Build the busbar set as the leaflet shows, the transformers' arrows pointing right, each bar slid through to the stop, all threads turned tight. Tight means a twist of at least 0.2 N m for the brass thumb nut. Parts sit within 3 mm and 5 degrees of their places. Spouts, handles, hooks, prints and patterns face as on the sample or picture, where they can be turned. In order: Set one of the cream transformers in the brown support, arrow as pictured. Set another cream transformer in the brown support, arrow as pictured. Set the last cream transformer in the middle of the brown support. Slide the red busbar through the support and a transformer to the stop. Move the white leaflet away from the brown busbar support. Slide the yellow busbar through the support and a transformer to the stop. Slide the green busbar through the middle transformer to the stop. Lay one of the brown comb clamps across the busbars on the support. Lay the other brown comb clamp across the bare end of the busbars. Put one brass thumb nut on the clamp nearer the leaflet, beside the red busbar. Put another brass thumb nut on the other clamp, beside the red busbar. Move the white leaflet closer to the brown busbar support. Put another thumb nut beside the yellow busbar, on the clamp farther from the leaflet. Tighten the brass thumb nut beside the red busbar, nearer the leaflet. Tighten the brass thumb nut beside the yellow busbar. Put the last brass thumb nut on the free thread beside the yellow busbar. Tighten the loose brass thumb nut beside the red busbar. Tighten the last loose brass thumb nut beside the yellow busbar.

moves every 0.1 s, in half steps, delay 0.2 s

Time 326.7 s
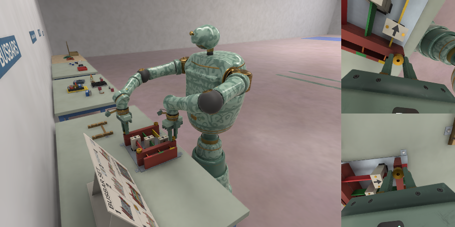C526 R429649493500600500457500590028e452581560 L501650472501600500587499549026e535569415

R500504500500602500500 L501502502500606500500
R500504500500602500500 L501502502500606500500
R500504500500602500500 L501502502500606500500
R500504500500602500500 L501502502500606500500
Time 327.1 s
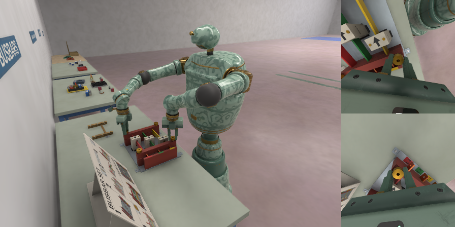C526 R429649493500600500532500595028e453584560 L501650472501600500596500470026e533563417

R500504500500600500500 L501502502500606500500
R500504500500600500500 L502502501500606500500
R501504502500600500500 L502502501500606500500
R501504502500602500500 L502502501500600500500
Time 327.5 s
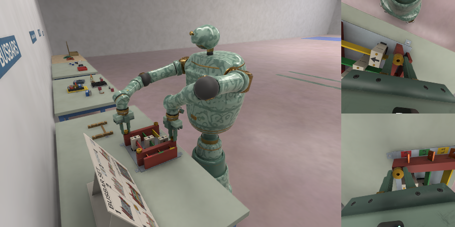C526 R429650493500600500589500545028e453588560 L501650472500600500544500410026e532557419

R501504502500602500500 L502502501500562500500
R501504502500594500500
R501504502500558500500
R501504502500520500500
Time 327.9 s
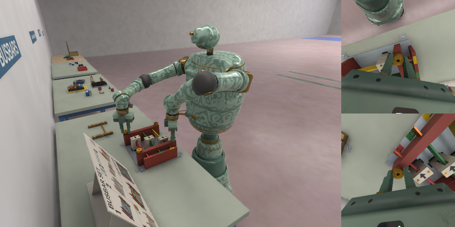C526 R429650493500600500596500472028e454591560 L501651472500600500498500400026e531554421

hold
hold
R501504502500500500511 L502502499500500500512
hold
R500502500 L501502502
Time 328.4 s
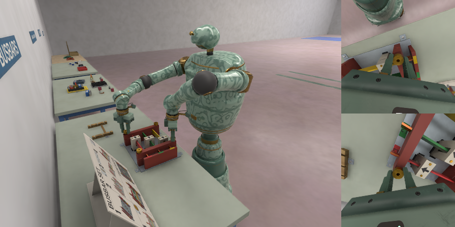C526 R429650493500600500593500463028e454591560 L501651472500600500498500400026e531554421

hold
R500496500500474500500 L500498500500474500500
R501496502500432500500 L500496500500432500500
R501496502500406500500 L500496500500406500500
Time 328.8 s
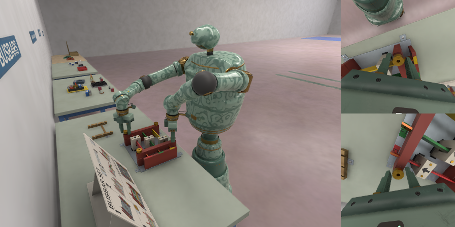C526 R429650493500600500594500465039e454591560 L501651472501600500500500400038e531554421

R502496499500398500500 L502498501500398500500
R502498499500396500500 L502498501500396500500
R500500500500396500500 L502500499500394500500
R500498500500398500500 L500500500500394500500
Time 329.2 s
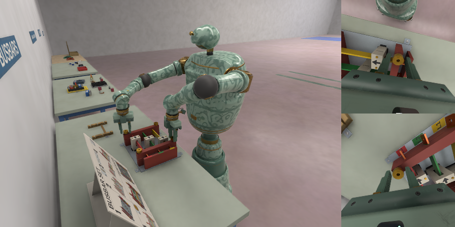C526 R429649493500600500594500535039e453587560 L501650472501600500565500424038e532559418

R502498499500398500500e499492502 L500500500498396501500
R500498500498396501500 L501500502498396501500
R501500502500396500500 L501500502501396502500
R501500502500396500500 L502500499501396502500
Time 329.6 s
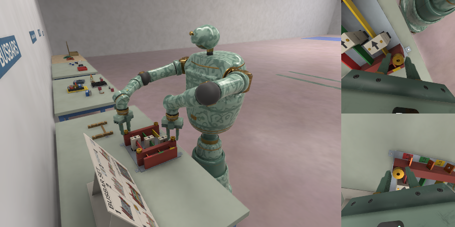C526 R429649493500600500541500591039e453585561 L501650472501600500600499495038e534565416

R502498499500396500500 L502500499500396500500
R502498499500398500500 L501498502500396500500
R500500500500396500500 L500498500500394500500
R500498500500396500500 L502500499500396500500
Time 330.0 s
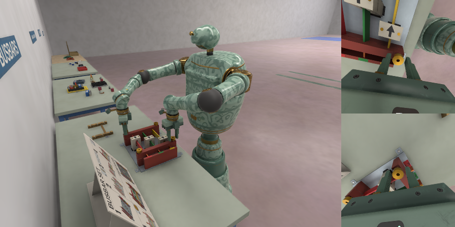C526 R429649493500600500464500593039e452581560 L501650472501600500573499568038e536572414

R502498499500398500500 L502500501498396501500
R501498502500398500500 L501500502498396501500
R501500502500396500500 L501500502500396500500
R501500502500396500500 L500500500500396500500
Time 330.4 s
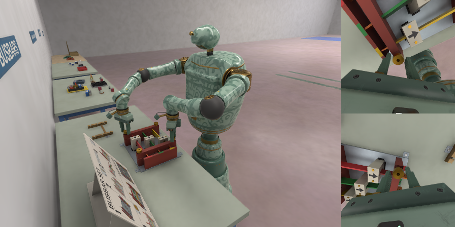C526 R429649493500600500408500540039e452578559 L501650472501600500502500600038e538578413

R500498500500396500500 L502500499500396500500
R502498499499396498500 L502500499500394500500
R502500499500396500500 L501500502500396500500
R500500500500396500500 L501500502498396501500
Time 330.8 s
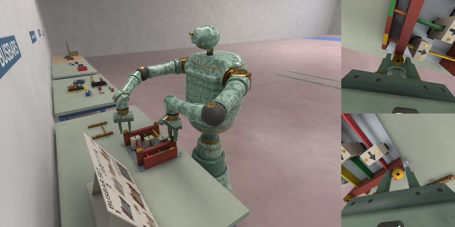C526 R429649493500600500408500462039e452576559 L501650472501600501429500571038e541586413

R501498502500398500500 L500498500498396501500
R501498502500398500500 L500498500500396500500
R502498499500396500500 L500500500500396500500
R500500500500396500500 L500500500500420500500
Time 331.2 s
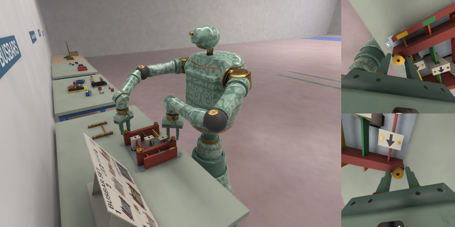C526 R429649493500600500462500407039e452574558 L500650472500600500400500498038e543593414

R500500500500396500500 L501500502500462500500
R501498502502420499500
R502498501500462500500
R502498499500492500500
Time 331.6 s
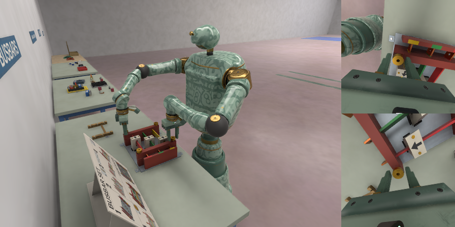C526 R428650493500600500538500407039e452572557 L500650472500600501412501452038e544597415

hold
R500500500500502500483 L502498499500500500483
hold
hold
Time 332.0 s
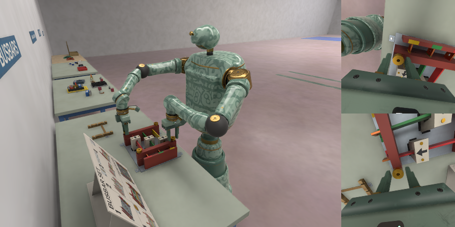C526 R429649493500600500546500411039e452572557 L500650473500600501412501453038e544597415

hold
R501498502500524500500 L501500502500526500500
R501498502500568500500e499512504 L501500502500570500500
R500500500500598500490 L502500501500600500490
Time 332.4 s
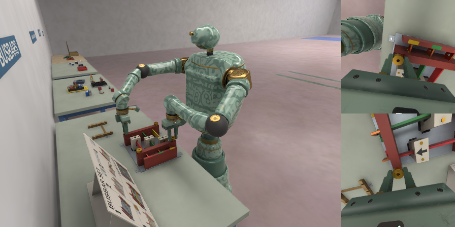C526 R429649493500600500543500410028e452572557 L500650472500600501411501455028e544596414

R500500500500608500500 L502500501500608500500
R500500500500608500500 L502500501500608500500
R500500500500610500500 L502500501500608500500
R500500500500608500500 L502500501500608500500
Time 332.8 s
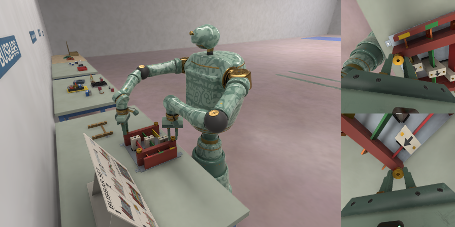C526 R429650493500600500472500404028e452575558 L500650472501600500404500527028e542588413

R500500500500608500500 L502500501500608500500
R500500500500608500500 L502500501500608500500
R500500500500608500500 L502500501500608500500
R500500500500610500500 L502500501500610500500
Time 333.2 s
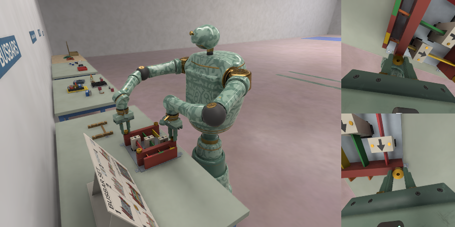C526 R429650493500600500410500456028e452576559 L500650472501600500455500589028e539581413

R500500500500610500500 L502500501500610500500
R500500500500608500500 L502500501500608500500
R500500500500608500500 L502500501500608500500
R500500500500608500500 L502500501500608500500
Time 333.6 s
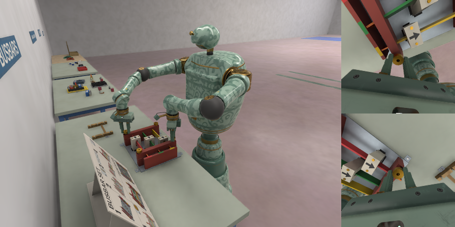C526 R429650493500600500407500537028e452579560 L501650472500600500536500593028e537574414

R500500500500608500500e501520504 L502500499500608500500
R500500500500608500500 L502500499500608500500
R500500500500608500500 L502500499499608498500
R500500500500610500500 L502500499499610498500
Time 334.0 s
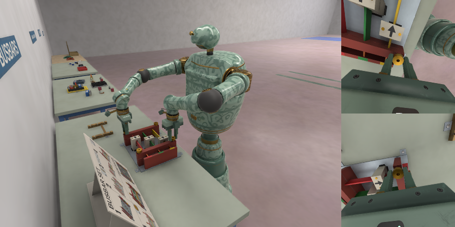C526 R429650493500600500465500593028e452582560 L501650472500600500593500537028e535567415

R500500500500610500500 L502500499500610500500
R500500500500608500500 L502500499500608500500
R500500500500608500500 L502500499499608498500
R500500500500608500500 L502500499499608498500
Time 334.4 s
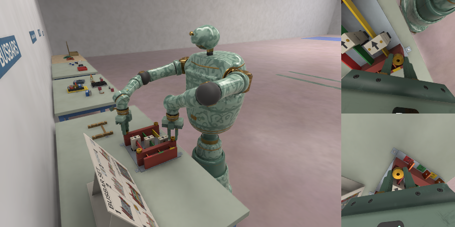C526 R429650493499600500546500589028e453585561 L501651472500600500590500455028e533561417

R500500500500608500500 L500500500500608500500
R500500500500608500500 L500500500498608501500
R500500500500608500500 L500500500498608501500
R500498500500608500500 L500500500500608500500
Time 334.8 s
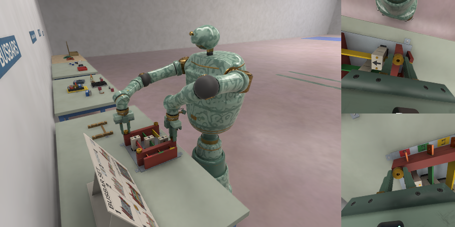C526 R429650493499600500597500526028e453589561 L501651472500600501527501404028e531555420

R500498500500608500500 L500500500500610500500
R500498500500584500500e508520500 L500500500498584501500
R500498500500540500500 L500500500498538501500
L500500500500510500500
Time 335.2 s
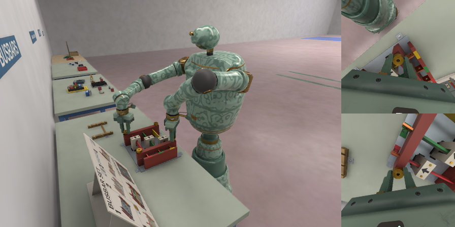C526 R429650493500600500586500449028e455593560 L501651472501600501449501414028e530551423

hold
hold
R500498500500500500511 L500500500498500501511
hold
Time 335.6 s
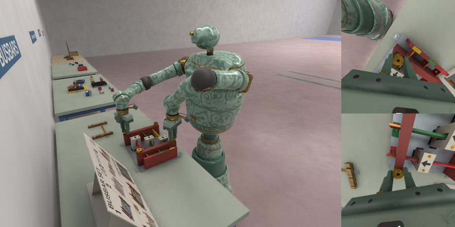C526 R429650493500600500580500440028e455593560 L501651472501600501441501419028e530551423

R502500501
hold
R502500501500474500500 L502498501500474500500
R500500500500430500500 L502498501500430500500
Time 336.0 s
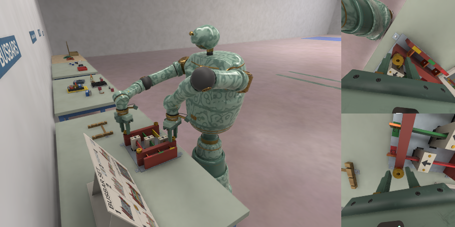C526 R429650493500600500580500440039e455593560 L501651472501600500441500419039e529551423

R500498500500402500500 L502500499500402500500
R500498500500394500500 L500500500501394502500
R500498500500394500500 L501500502501392502500
R502500501500394500500 L501500502500392500500
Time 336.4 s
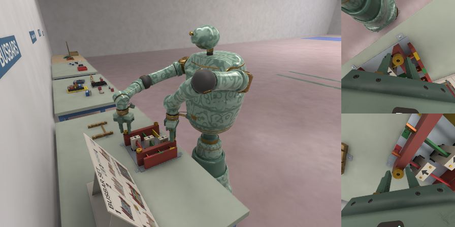C526 R429650493500600500600500491039e454590560 L501651472501600500493500400039e531554421

R502500501500392500500 L500500500500392500500
R501498502500392500500 L500498500500392500500
R500498500500392500500 L502498499500392500500
R500498500500392500500 L502500499501394502500
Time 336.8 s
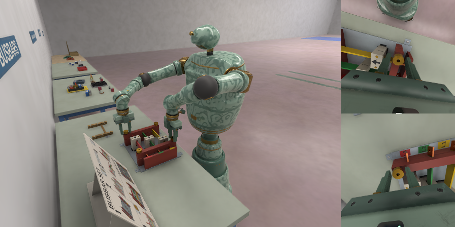C526 R429650493499600500574500567039e453586561 L501651472501600500569499428039e532560418

R500498500500392500500 L502500501501392502500
R502500499500392500500 L501500502500392500500
R502500499500392500500 L500500500500392500500
R501498502500392500500 L500500500500392500500
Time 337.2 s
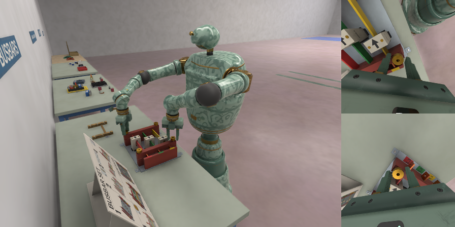C526 R428650493499600500500500600039e452582560 L501651472500600500600500502039e534566416

R501498502500394500500 L502498501500394500500
R500500500500392500500 L502498501500392500500
R500498500500392500500 L500500500500392500500
R500498500500392500500 L500500500498392501500
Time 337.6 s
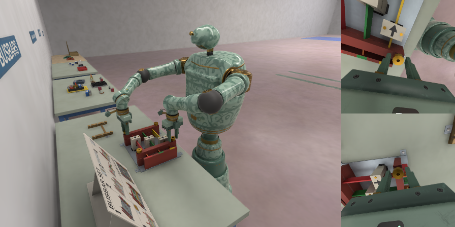C526 R429650493500600500427500568039e452579560 L501651472501600500566499575039e537573414

R502498501500394500500 L502500501498392501500
R501498502500394500500 L502500501500392500500
R501500502500392500500 L500500500500392500500
R502500499500392500500e500498500 L500500500500394500500
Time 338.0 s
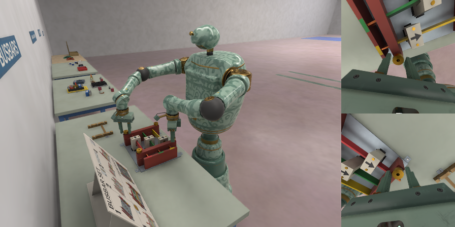C526 R429650493499600500400499492039e452576559 L501651472501600500489500599039e539580413

R502498499502392499500 L501500502500394500500
R500498500502392499500 L501500502498392501500
R500498500500392500500 L500500500498392501500
R501500502499392498500 L500498500500392500500
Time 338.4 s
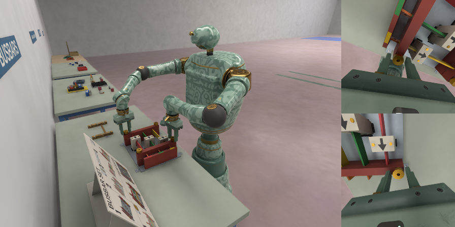C526 R429650493499600500439500421039e452575558 L500651472501600501420500559039e541588413

R501498502499394498500 L502498499500392500500
R502498499500392500500 L502500499500392500500
R502498499500416500500 L501500502500418500500
R502500499500462500500 L501500502500462500500
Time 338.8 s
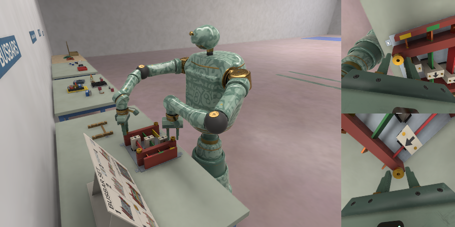C526 R428650493500600500516500401039e452573558 L501650472500600501402500480039e544596414

R500500500500492500500
hold
R501498502500500500483 L502500499498500501483
hold
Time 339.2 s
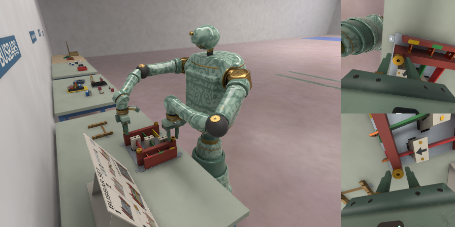C526 R428650493500600500543500410039e452573557 L500651472500600501411501454039e544597415

hold
hold
R500498500500526500492 L501498502500526500491
R500500500500570500500 L501498502500570500500
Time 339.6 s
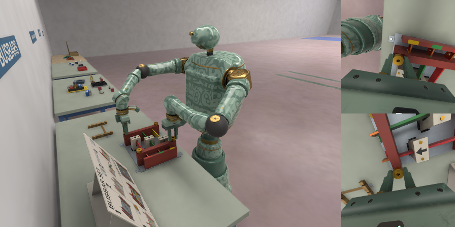C526 R429650493500600500543500410027e452572558 L500651472500600500411500454027e544597415

R500500500501598502500 L501498502500600500500
R500500500500608500500 L501498502500608500500
R500500500500608500500 L502498501500608500500
R500500500500608500500 L502498501500608500500
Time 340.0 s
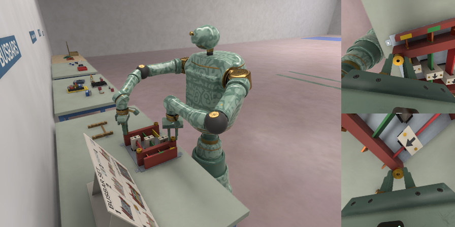C526 R429650493500600500479500402027e452574558 L500651472500600500402500518027e542591413

R500500500500610500500 L502498501500608500500
R500500500501610502500e501516504 L502498501500610500500
R500498500501608502500 L502498501500610500500
R502500499500608500500 L502498501500608500500
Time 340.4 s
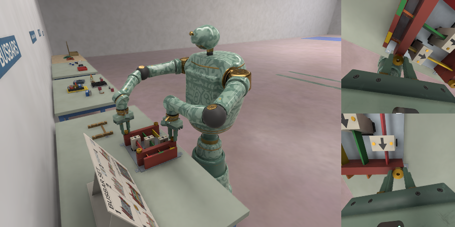C526 R429650493500600500413500450027e452576559 L500651472500600500448500585027e540583413

R502500499500608500500 L502498501500608500500
R500500500498608501500 L502498501500608500500
R500500500498608501500 L502498501500608500500
R500500500500610500500 L502498499500610500500
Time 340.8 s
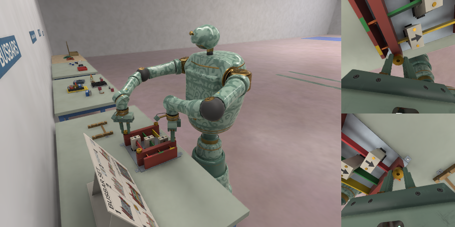C526 R429650493500600500405500530026e452578559 L500651472500600500527500596027e538576413

R500500500500610500500 L502498499500610500500
R500500500501608502500 L502498499500608500500
R500500500500608500500 L502498499500608500500
R500500500500608500500 L502498499500608500500
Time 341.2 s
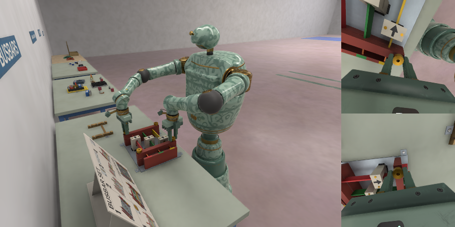C526 R429650493500600500458500591026e452581560 L501651472500600500590500544027e536569415

R500500500501608502500 L502498499498608501500
R500500500500608500500 L502498499498608501500
R500500500500610500500 L502498499500608500500
R500500500500610500500e504522501 L502498499500608500500
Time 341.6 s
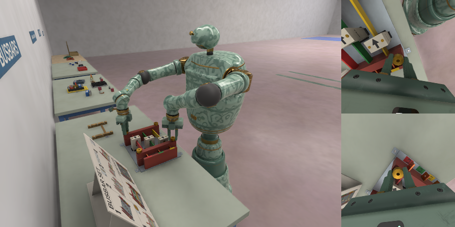C526 R429650493500600500539500592026e453584560 L501651472500600500593500464027e534563417

R500500500500608500500 L500498500498608501500
R501500502500608500500 L500498500498610501500
R501500502500608500500 L500498500500610500500
R501498502500608500500 L500498500500608500500
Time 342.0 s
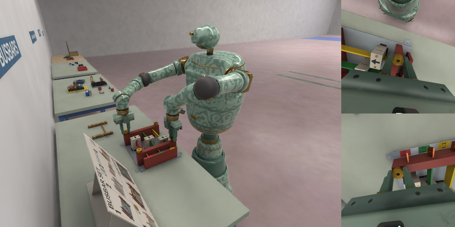C526 R429650493500600500594501533026e453588561 L501651472500600500536500407027e531557419

R500498500500608500500 L500498500498608501500
R500498500500608500500 L500498500498608501500
R501498502500584500500 L500498500500584500500
R501498502500540500500 L500498500500540500500
